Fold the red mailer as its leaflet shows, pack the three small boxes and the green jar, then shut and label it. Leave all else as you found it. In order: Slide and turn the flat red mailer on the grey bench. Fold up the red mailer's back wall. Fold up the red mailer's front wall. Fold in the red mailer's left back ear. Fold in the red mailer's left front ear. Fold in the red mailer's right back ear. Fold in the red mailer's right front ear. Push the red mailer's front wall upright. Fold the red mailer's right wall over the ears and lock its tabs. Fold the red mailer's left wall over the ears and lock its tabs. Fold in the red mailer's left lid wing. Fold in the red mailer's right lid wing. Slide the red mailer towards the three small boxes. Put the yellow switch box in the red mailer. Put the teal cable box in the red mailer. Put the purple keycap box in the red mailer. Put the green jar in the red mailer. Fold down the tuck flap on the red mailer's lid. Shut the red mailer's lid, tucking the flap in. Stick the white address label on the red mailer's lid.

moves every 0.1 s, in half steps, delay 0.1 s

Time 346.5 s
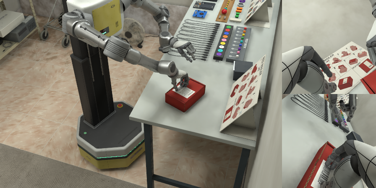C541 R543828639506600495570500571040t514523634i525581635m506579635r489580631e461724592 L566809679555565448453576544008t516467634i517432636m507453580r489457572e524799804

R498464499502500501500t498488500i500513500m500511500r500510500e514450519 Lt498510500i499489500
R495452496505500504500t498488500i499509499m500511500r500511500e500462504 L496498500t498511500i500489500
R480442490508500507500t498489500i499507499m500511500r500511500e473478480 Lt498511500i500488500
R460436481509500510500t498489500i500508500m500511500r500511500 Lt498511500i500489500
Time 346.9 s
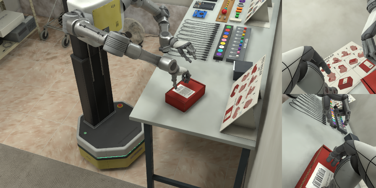C541 R542819638503600498570499571068t512509634i525594635m507593635r489593631e459716591 L566809679555565448453576544027t514479634i516419636m507453580r489457572e524799804

R451438471506502507500t498489500i500509500m500511500r500511500 Lt498511500i500489500
R445448466501504503500t498489500i500510500m500511500r500511500 Lt498512500i500489500
R441454465499510502500t498489500i499507501m500511500r500511500e448448479 Lt498512499i500489499
R436458461499516502500t499491499i500506500m500510500r500509500e446438484 Lt498511499i500489499
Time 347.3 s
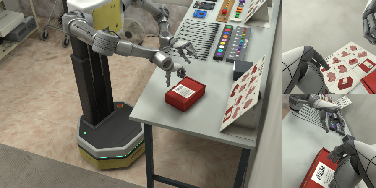C541 R531807631501600500573499568095t509495634i525607636m507607636r489607632e446707584 L565809679555565448453576544048t511493634i516405636m507453580r489457572e524799804

R430466454499520502500i500506499r500506500e432454476 Lt498511499i500489500
R425472452500524500500e407492458 Lt498511500i500489500
R417480449502530501500e386526447 Lt498510499i500490499
R417488449502530501500i500501500
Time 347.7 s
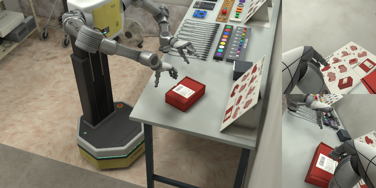C541 R515800620500600500584500554103t509490633i525612635m507613635r489613632e425703576 L565809679555565447453576544070t509508634i516390635m507453580r489457572e524799804

R448494470500518500500
R481498492500506500500
hold
hold
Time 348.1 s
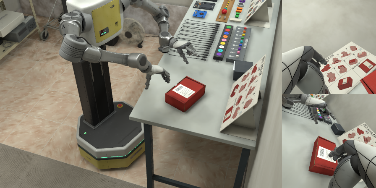C541 R508800616501600500589499546103t509490633i525613635m507613635r489613632e416707572 L565809679556565448453576544074t509510633i516387634m507453580r489457572e524799804

hold
hold
L496496500
R496498500 L495496502
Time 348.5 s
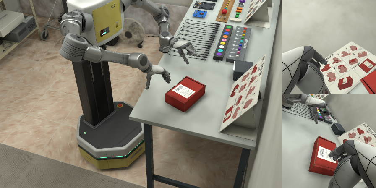C541 R508800616500600500589499546103t509490633i525613635m507613635r489613632e416706572 L565809679556565448453576544074t509510633i516387634m507453580r489457572e524799804

hold
hold
R497500501
hold
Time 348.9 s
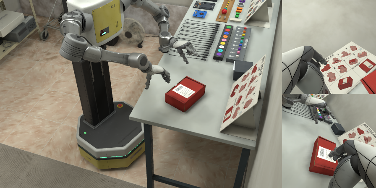C541 R508800616500600500589500546103t509490633i525613635m507613635r489613632e416706572 L565809679556565448453576544074t509510633i516387634m507453580r489457572e524799805

hold
hold
hold
hold
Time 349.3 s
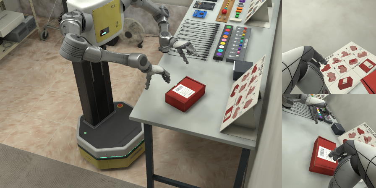C541 R508800616500600500589500546103t509490633i525613635m507613635r489613632e416706572 L565809679556565448453576544074t509510633i516387634m507453580r489457572e524799805

done
